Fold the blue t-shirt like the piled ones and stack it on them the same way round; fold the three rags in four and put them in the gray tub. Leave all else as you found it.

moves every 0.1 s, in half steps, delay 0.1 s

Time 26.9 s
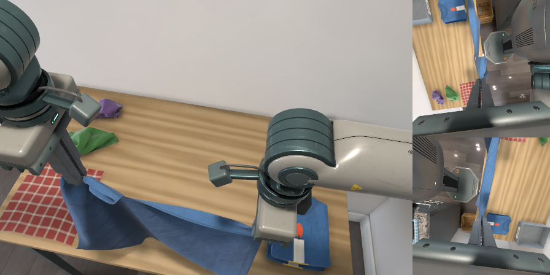C554 R529639299500600500518500598004e610574276 L451617313500600500482500402004e368568314

hold
hold
hold
hold
hold
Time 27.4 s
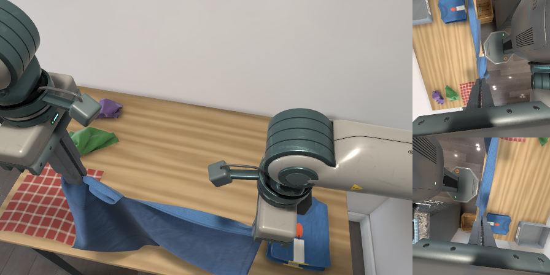C554 R529639299500600500518500598004e610574276 L451617313500600500482500402004e368568314

hold
hold
hold
hold
hold
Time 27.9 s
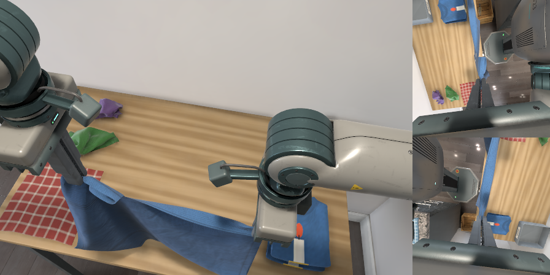C554 R529639299500600500518500598004e610574276 L451617313500600500482500402004e368568314

hold
hold
hold
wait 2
R502506508 L502506508
R505514520 L503512520
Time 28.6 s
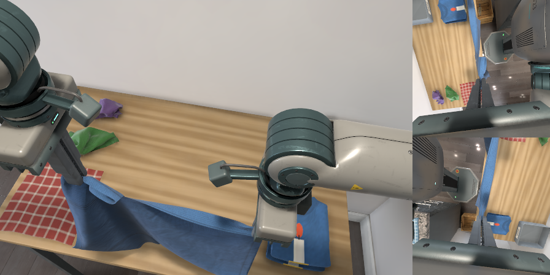C554 R529639299500600500518500598004e610574276 L451617313500600500482500402004e368568314

R507520532 L507520530
R508524540 L508524536
R508528542 L508528540
R510530542 L508530542
R510532544 L508532544e507520522
